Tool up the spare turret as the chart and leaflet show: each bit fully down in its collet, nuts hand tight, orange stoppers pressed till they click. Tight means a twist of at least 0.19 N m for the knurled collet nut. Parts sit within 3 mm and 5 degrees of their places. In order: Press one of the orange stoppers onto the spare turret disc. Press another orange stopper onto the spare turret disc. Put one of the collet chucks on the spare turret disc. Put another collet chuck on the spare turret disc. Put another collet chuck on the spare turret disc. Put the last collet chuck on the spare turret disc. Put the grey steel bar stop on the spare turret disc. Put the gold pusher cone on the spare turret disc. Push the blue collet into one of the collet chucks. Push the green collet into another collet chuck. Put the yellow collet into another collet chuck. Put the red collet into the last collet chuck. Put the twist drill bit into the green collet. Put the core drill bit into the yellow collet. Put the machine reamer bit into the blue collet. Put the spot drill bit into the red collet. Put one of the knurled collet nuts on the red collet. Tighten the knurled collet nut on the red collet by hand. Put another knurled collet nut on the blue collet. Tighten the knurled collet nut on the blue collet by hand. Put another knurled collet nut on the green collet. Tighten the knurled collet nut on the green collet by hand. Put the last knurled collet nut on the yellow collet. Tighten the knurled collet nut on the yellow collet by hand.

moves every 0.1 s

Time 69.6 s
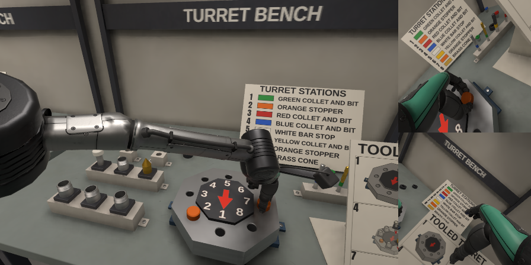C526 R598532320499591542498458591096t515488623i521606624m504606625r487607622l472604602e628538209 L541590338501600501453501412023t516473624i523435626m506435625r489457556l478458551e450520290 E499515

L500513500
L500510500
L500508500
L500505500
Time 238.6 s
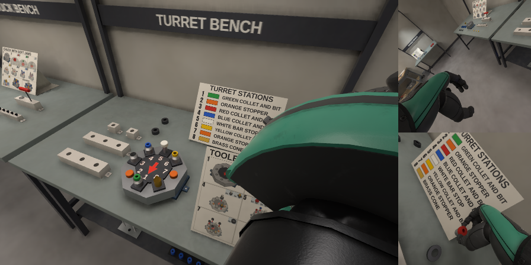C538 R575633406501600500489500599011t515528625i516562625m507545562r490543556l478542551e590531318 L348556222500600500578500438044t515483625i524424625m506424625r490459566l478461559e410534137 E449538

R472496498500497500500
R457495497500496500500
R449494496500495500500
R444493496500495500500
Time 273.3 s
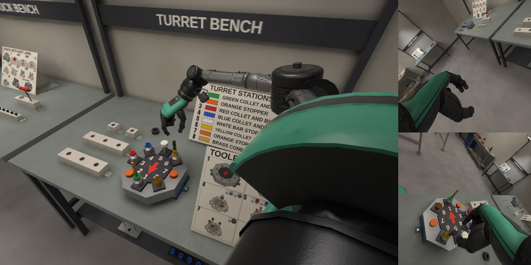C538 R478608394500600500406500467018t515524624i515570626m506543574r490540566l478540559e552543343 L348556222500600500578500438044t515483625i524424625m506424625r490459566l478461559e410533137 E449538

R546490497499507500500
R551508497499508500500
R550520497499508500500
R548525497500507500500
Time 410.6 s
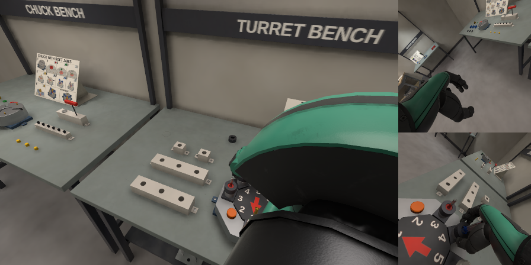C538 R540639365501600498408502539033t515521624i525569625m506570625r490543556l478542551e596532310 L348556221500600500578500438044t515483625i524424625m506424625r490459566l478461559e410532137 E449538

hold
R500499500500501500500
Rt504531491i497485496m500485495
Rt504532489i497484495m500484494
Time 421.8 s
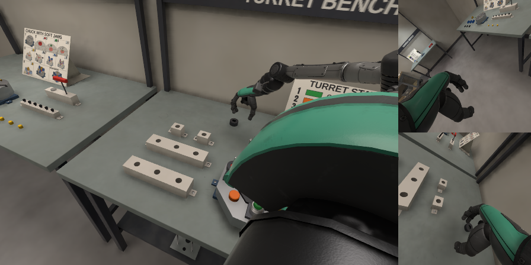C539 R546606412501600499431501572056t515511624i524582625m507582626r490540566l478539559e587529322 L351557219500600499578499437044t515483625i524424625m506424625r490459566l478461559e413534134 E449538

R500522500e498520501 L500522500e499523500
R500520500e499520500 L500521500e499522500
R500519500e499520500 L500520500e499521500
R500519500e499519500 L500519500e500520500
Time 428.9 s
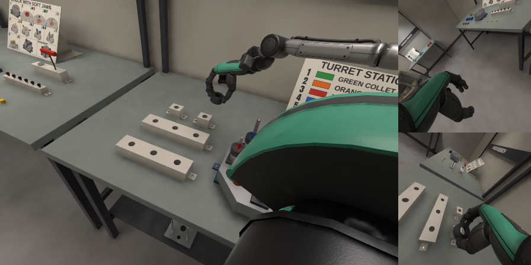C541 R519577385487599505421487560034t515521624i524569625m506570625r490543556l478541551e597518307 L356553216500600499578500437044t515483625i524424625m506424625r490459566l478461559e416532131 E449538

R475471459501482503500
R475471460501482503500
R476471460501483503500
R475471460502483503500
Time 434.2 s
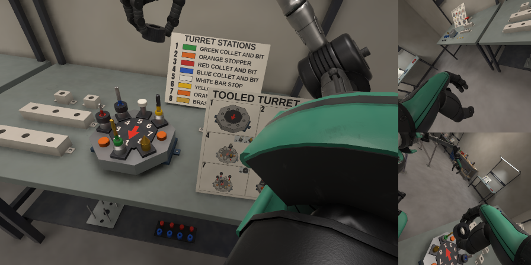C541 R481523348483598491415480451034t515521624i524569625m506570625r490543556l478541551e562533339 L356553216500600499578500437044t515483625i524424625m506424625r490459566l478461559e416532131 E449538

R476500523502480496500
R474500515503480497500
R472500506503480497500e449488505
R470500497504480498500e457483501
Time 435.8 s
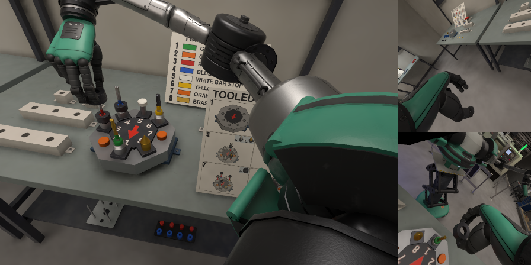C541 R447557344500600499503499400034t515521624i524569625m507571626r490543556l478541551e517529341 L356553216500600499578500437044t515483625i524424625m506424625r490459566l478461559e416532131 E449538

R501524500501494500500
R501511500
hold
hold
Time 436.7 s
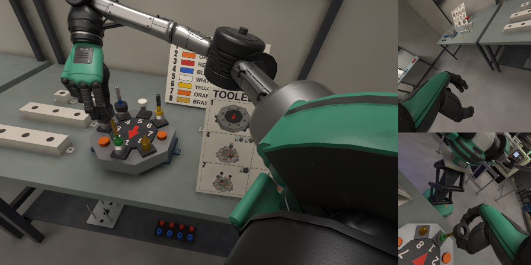C541 R449569345499600501510501401034t515521624i524569625m507571626r490543556l478541551e519533342 L356553216500600499578500437044t515483625i524424625m506424625r490459566l478461559e417532131 E449538

R506518504
R503516502e503502501
R501514500
R500513499
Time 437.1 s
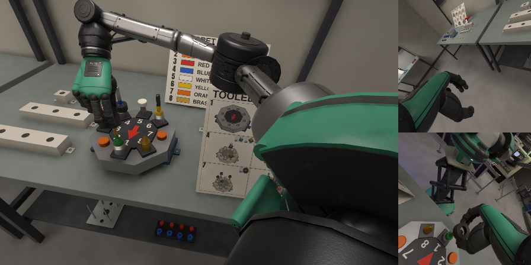C541 R450576346499600501510501401034t515521624i524569625m507571626r490543556l478541551e521535343 L356553216500600499578500437044t515483625i524424625m506424625r490459566l478461559e416532131 E449538

R500516500
R500520501
R500523500
R500524499
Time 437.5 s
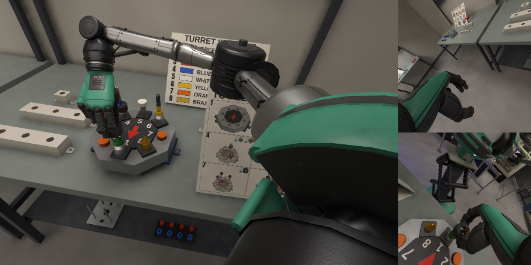C541 R450585346499600501510501401034t515521624i524569625m507571626r490543556l478541551e521539343 L356553216500600499578500437044t515483625i524424625m506424625r490459566l478461559e416532131 E449538

R500521500
R500518500501500500500
R500514500
R500510499i499491498m499490496
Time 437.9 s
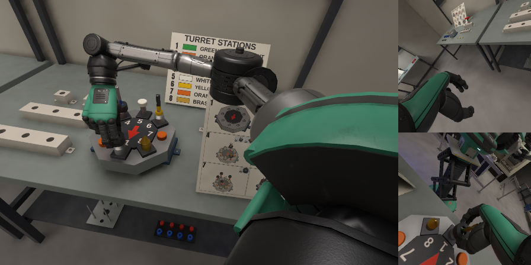C541 R450592346499600501510501401034t515521624i524569625m507571626r490543556l478541551e521542342 L356553216500600499578500437044t515483625i524424625m506424625r490459566l478461559e416532131 E449538

R500507500
hold
hold
R500501499i499492498m500492498
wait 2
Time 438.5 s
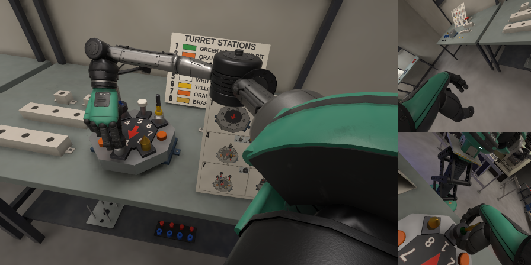C541 R450594347499600501510501401034t515520624i524568625m507570625r490543556l478541551e521542342 L356553216500600499578500437044t515483625i524424625m506424625r490459566l478461559e416532131 E449538

R500501499500509500500
R499501499500520500500e518498503
R499501500500535500500
R499502500501548501500
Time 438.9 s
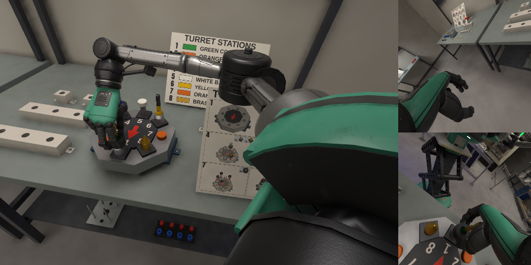C541 R450594346500600502483502401034t515520624i524568625m507570625r490543556l478541551e528542343 L356553216500600499578500437044t515483625i524424625m506424625r490459566l478461559e416532131 E449538

R499502500501555501500
R499501500500557501500e550493498
R499501500500556501500
R499501501500555501500
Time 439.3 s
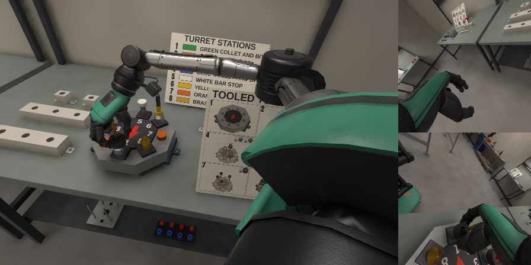C541 R450595347501600502418502443034t514520624i524568625m507570625r490543556l478541551e548540343 L356553216500600499578500437044t515483625i524424625m506424625r490459566l478461559e416532131 E449538

R499501501500551501500
R499501501500547501500
R499501501500546501500t503520496i499493498m499492498
R499501501500545500500
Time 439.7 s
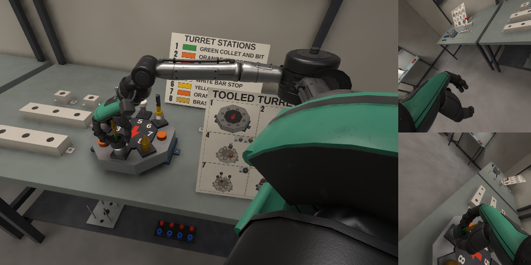C541 R449595347501600500400501508034t514520624i524568625m507570625r490543556l478541551e557538341 L356553216500600499578500437044t515483625i524424625m506424625r490459566l478461559e416532131 E449538

R499501501500546500500
R499501501501549500500
R499501501501554500500
R499500501501556500500
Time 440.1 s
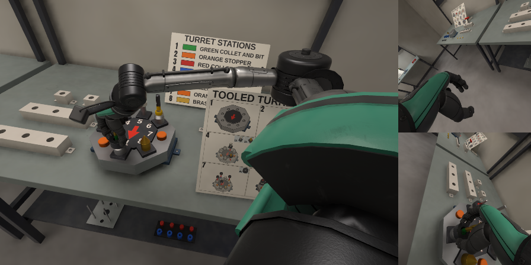C541 R449595347501600499429502570034t514520624i524568625m506570625r490543556l478541551e551540342 L356553216500600499578500437044t515483625i524424625m506424625r490459566l478461559e416532131 E449538

R500500501501557500500
R500500501500557500500e450503504
R500500501500557500500
R500500500500557499500e448502497
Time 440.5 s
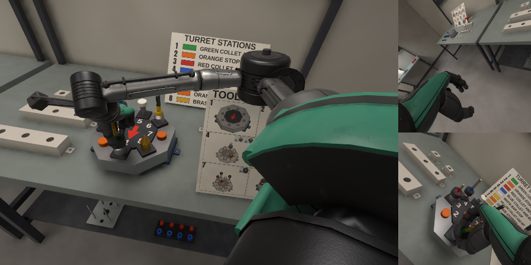C541 R450595348499600498502502600034t514520624i524568625m506570625r490543556l478541551e533542344 L356553216500600499578500437044t515483625i524424625m506424625r490459566l478461559e416532131 E449538

R500501499500557499500t505520495e451491495
R500501499500556499500e454481493
R501500499500555499500e461477492
R501500500500547499500e470480492
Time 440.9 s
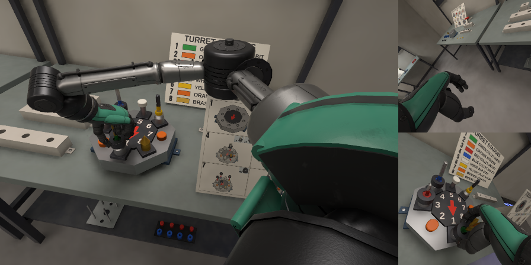C541 R450595347498600499573502568034t516521624i524570625m506571626r490543556l478541551e515536341 L356553216500600499578500437044t515483625i524424625m506424625r490459566l478461559e416532131 E449538

R500500500500535499500t502518496i498491498m500490497e478485493
R500500500500520500500
hold
hold
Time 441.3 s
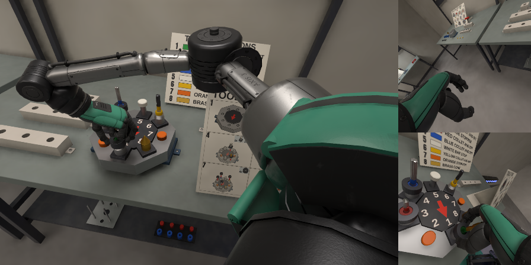C541 R450595347498600500591502541034t516521624i524570625m507571625r490543556l478541551e510533340 L356553216500600499578500437044t515483625i524424625m506424625r490459566l478461559e416532131 E449538

hold
R499500500499498500500t502515497i499493499m499492498
R499500500499496500500t501506499i500497499m500497499e501494500
R499500500500491500500t500499500i500501500m500501500e501488500
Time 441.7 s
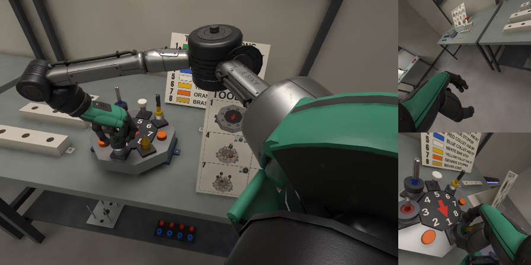C541 R450595347499600499590502543035t516521624i523570625m506571626r490543556l478541551e510532340 L356553216500600499578500437044t515483625i524424625m506424625r490459566l478461559e416532131 E449538

R499500500500483500500t500499500e503482500
R499500501500468500500t499498500i500501500m500502500e511480502
R499499501500455500500t499497500i500502500m500502500
R500500500500448500500t499497500i500502500m500502500
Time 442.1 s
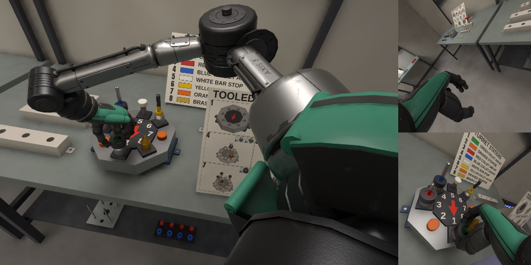C541 R450595348500600498556502583041t516518624i524573625m506574626r490543556l478541551e515525341 L356553216500600499578500437044t515483625i524424625m506424625r490459566l478461559e417532131 E449538

R500500500500446500500t500498500
R499499500500446500500t499500500i500502500m500502500r500499502l501498502
R499499500500446500500r500498506l501498505
R500500499500446500500r500498504l500499504e549501502
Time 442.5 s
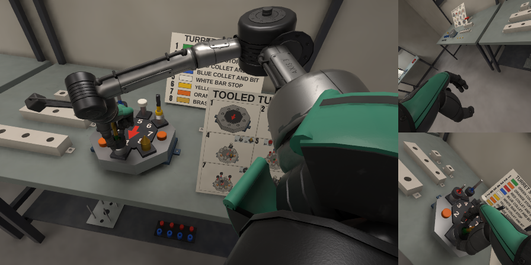C541 R449595347501600498482502598044t515517624i524575625m506576626r490542559l479539554e532524343 L356553216500600499578500437044t515483625i524424625m506424625r490459566l478461559e416532131 E449538

R500500499500446500500r500498507l500499503
R500499499500446501500l500500502
R501500500499447501500
R501500501499451501500l500500502
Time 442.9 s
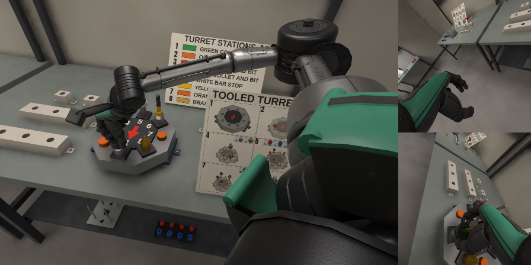C541 R449595347502600500418502557044t515517624i524575625m506576626r490540565l478539557e550527342 L356553216500600499578500437044t515483625i524424625m506424625r490459566l478461559e416532131 E449538

R500500501499454500500r500500501e519503496
R500500500499457500500l500500502
R500500500499459501500
R501501501499460501500e495501502
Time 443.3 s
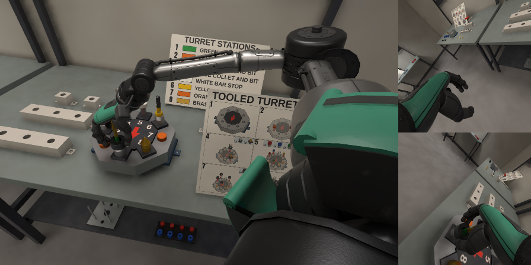C541 R449596347502600501400502499044t515517624i524575625m506576626r490540566l478539559e555529342 L355554216500600499578500437044t515483625i524424625m506424625r490459566l478461559e416532131 E449538

R501500501499459500500
R500499501499458500500t500501500
R500499500498456500500
R500499499499451500500e464504506
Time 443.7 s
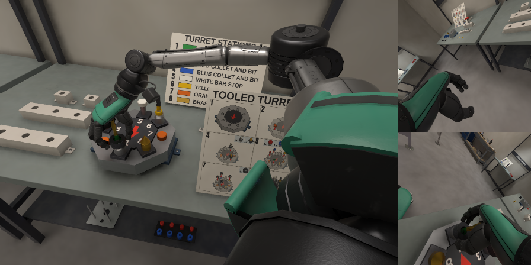C541 R450595347501600502419502441044t515517624i524575625m506576626r490540566l478539559e548530343 L356553216500600499578500437044t515483625i524424625m506424625r490459566l478461559e416532131 E449538

R501499499499447500500
R500499499499446499500e451502502
R500499500499446499500
R500499500499445499500
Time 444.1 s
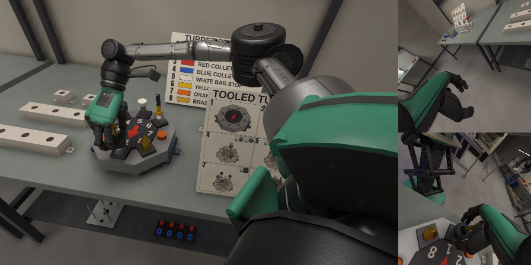C541 R450595347499600502474502403044t515517624i524575625m506576626r490540566l478539559e530531344 L356553216500600499578500437044t515483625i524424625m506424625r490459566l478461559e416532131 E449538

R501500499499445499500e451501491
R501499500500446499500
R501499500501446498500
R501500500501445498500e467495488
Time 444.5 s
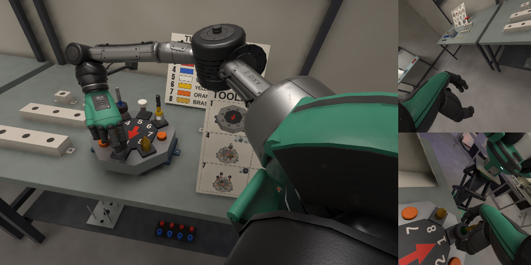C541 R450596347497600501550502413044t515517624i524575625m506576626r490540566l478539559e512532340 L356554216500600499578500437044t515483625i524424625m506424625r490459566l478461559e416532131 E449538

R500499501500449498500
R500498501500460499500
R500499500501473499500
R501499500501486499500
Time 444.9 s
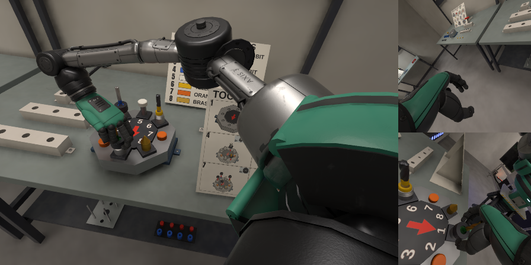C541 R450595347498600500590502456043t515518624i524575625m506576626r490540566l478539559e505530338 L356553216500600499578500437044t515483625i524424625m506424625r490459566l478461559e417532131 E449538

hold
hold
hold
R500500501500503500500i500496500m500495499l501500501
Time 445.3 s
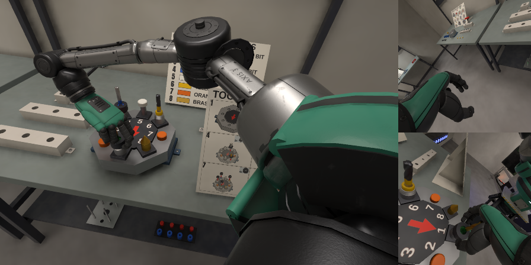C541 R451595347498600500591501459043t515518624i524575625m506576626r490540566l478539559e505529337 L356553216500600499578500437044t515483625i524424625m506424625r490459566l478461559e416532131 E449538

R500500500500505500500m500494499
R500500500500510500500i500496500
R500500500500516500500i500496500m500495500
R500500500501531500500i500496500e509500503
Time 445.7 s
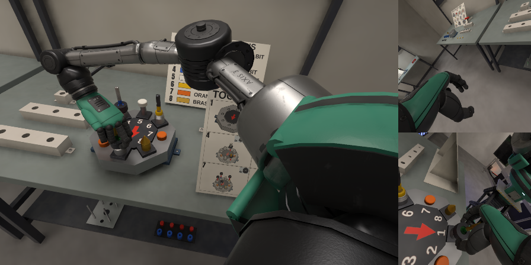C541 R450595347499600500582501443038t515518624i524571625m506571625r490540566l479539560e505531338 L356553216500600499578500437044t515483625i524424625m506424625r490459566l478461559e416532131 E449538

R500500499501545501500t500501500i499500500m499500500
R500500499500553501500t501508499i499498499m500497499r500500499l500500499
R500500499499555501500t501515497i499494498m500494497r500500497l500500497e535503512
R500500500500555501500t502520496i500492498m500492497
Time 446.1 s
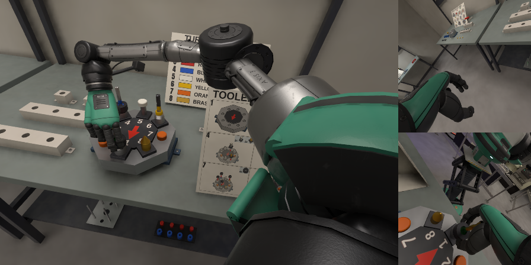C541 R450595347499600502521502402036t514519624i523570625m506570625r491540564l479539558e515531341 L356553216500600499578500437044t515483625i524424625m506424625r490459566l478461559e417531131 E449538

R499499499500555501500r500500497
R499499499500555501500i499491499m500491498r500500497l501500498e550496506
R500499499500555501500l501501498
R500499499500554501500t503518496r500500497l501501498
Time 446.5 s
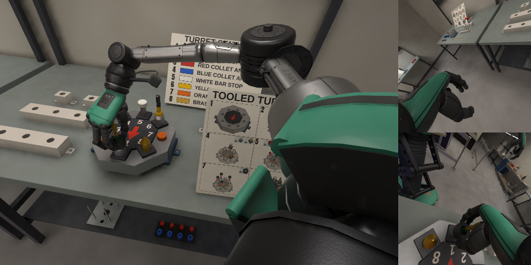C541 R450596347501600502454503411035t514520624i524569625m506569625r491540561l479540556e534531344 L355553216500600499578500437044t515483625i524424625m506424625r490459566l478461559e416532131 E449538

R499500499500554501500t503519496r499500497l500500498
R499500500500551501500e540494495
R499499500500548502500t504519496r500501498l500500498
R499499499501545501500
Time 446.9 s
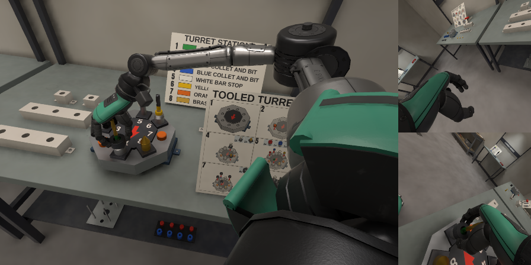C541 R450595347502600501406502465034t514520624i524569625m506569625r490540558l479540553e550529342 L356553216500600499578500437044t515483625i524424625m506424625r490459566l478461559e416532131 E449538

R499499499501542501500
R499500499500540501500r499501499l500501499
R499500499500541500500e504506499 Le500500500
R499499499501543500500
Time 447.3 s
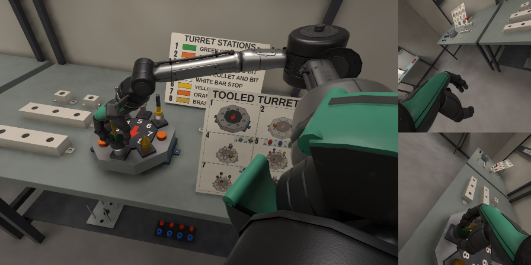C541 R450596347502600499405502531034t514520624i524569625m506569625r490541557l478541552e555529341 L356553216500600499578500437044t515483625i524424625m506424625r490459566l478461559e416532131 E449538

R499499500501546500500t505519496r500501499l500501499
R499499500501550501500
R499499500501553500500
R498499499501555500500
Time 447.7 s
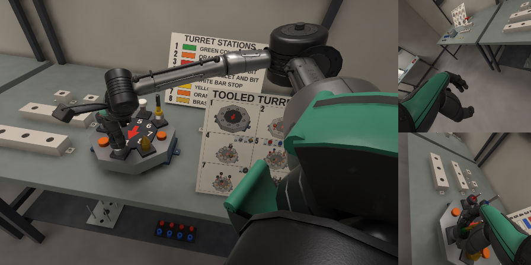C541 R450596347501600498441502581034t514520624i524569626m506569625r490542556l478542551e547529343 L356553216500600499578500437044t515483625i524424625m506424625r490459566l478461559e416532131 E449538

R498499499501555500500e448493503
R499499499501554500500
R499498500501554499500
R499499499500555499500e453505495
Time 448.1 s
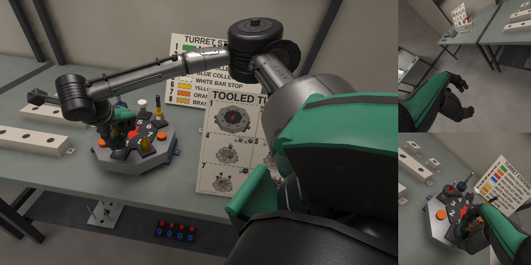C541 R450596348499600498515502599035t514520624i524569626m506569625r490542556l478542551e528529344 L355554216500600499578500437044t515483625i524424625m506424625r490459566l478461559e416532131 E449538

R499499499500555499500e455502492
R499499499500554499500e459491489
R499499499500549499500e464482487
R499499499501539500500e474484489
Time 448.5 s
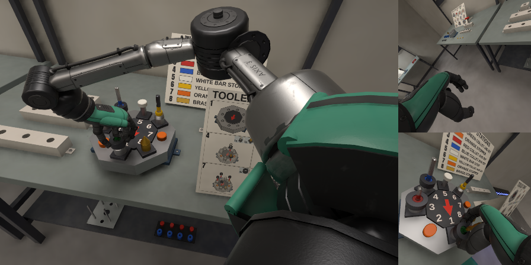C541 R450596347499600499583502556034t514520624i524569626m506569625r490542556l478542551e511526340 L356554216500600499578500437044t515483625i524424625m506424625r490459566l478461559e416532131 E449538

R499499500500527500500
R499499500500513500500
hold
hold
hold
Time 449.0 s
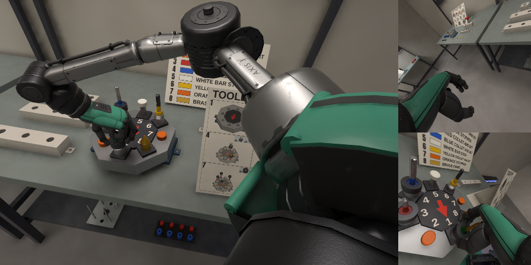C541 R450596347499600499591501540034t515520624i524570626m506570625r490542556l478542551e508524338 L356553216500600499578500437044t515483625i524424625m506424625r490459566l478461559e416532131 E449538

R500499500500498500500t503510498i499495498m500495498
R500499500500495500500t500501500i500499500m500499500
R500499501500490500500t500499500i500501500m500501500
R499498501500483500500t499498500i500501500m500502500
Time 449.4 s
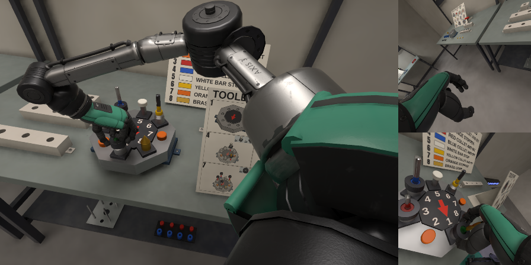C541 R451596347499600499588501547037t515519624i524571626m506571626r490542556l478542551e509524338 L356553216500600499578500437044t515483625i524424625m506424625r490459566l478461559e416532131 E449538

R499499501500469500500t500498500i500502500m500502500e514488503
R499500500500455500500t500498500i500503500m500502500
R499499500500447500500t500497500i500503500m500503500
R499499500500446500500t500498500e536492507
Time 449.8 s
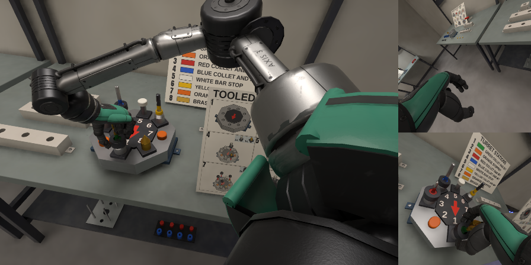C541 R450595347500600499556501583042t515517624i524573626m506574626r490542556l478542551e518520340 L356553216500600499578500437044t515483625i524424625m506424625r490459566l478461559e417531131 E449538

R499500500500446500500t500501500i500503500m500502500r500499501l500499501
R499500499500446500500r500497503l500500503
R500500499499446500500i499501500r500499506l501498505
R500500499500446500500r500499505l500499503
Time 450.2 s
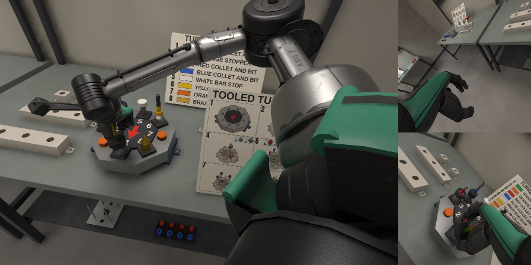C541 R450596347501600499482502598044t515517624i524576626m506576626r490540558l478541553e536520343 L356553216500600499578500437044t515483625i524424625m506424625r490459566l478461559e416532131 E449538

R500500500500447500500r500500504l501498505
R501500499500449500500e543518498
R501500500499452501500r500500502l501499503
R501501500499455500500r500500502
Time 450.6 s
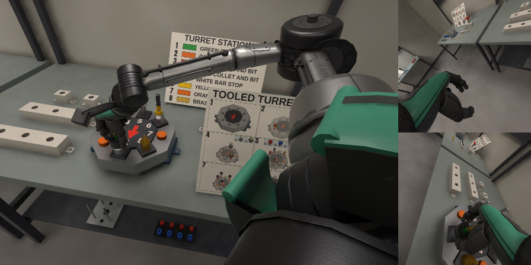C541 R450595346503600500419502559044t515517624i523576626m506576626r490540563l479539558e552526342 L356553216500600499578500437044t515483625i524424625m506424625r490459566l478461559e416532131 E449538

R500500501499457500500r500500502l500500501
R500500501499459501500
R500500501499460501500
R500500500498459500500e489501503
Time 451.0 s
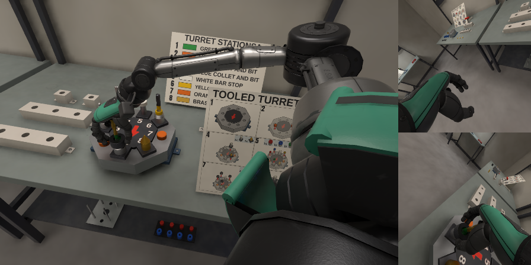C541 R450595347502600502400502494044t515517624i523576626m506576626r490540565l479539560e555528341 L356553216500600499578500437044t515483625i524424625m506424625r490459566l478461559e416532131 E449538

R500500500498456500500
R500499500499454500500
R501500499499450500500
R500500499499447499500e457503504
